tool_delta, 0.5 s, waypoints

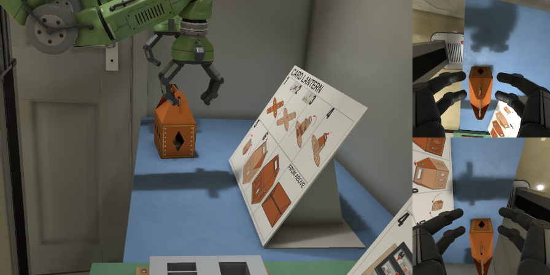R -25 246 1009, -1 100 5, -97 0 -24, 60, tips 18 -38 138, 18 38 139, -18 38 138, -18 -38 139. L -98 223 1319, 3 99 -10, 97 -1 24, 49, tips 18 32 132, 18 -33 132, -18 -33 132, -18 33 132. Base. Camera 436, 2 31 95, 100 -6 0

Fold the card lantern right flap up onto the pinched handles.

done
